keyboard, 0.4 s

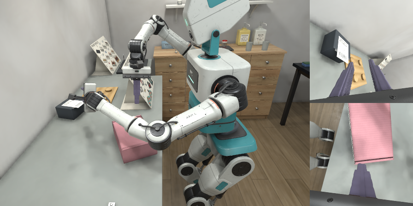R -109 465 881, -7 99 -14, -99 -9 -10, 0. L -383 440 936, -50 24 83, 10 -94 33, 40. Base. Camera 625, -2 48 88, 100 4 0

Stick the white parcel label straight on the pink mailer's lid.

L> a20 f41 w21 i9 q8 l11
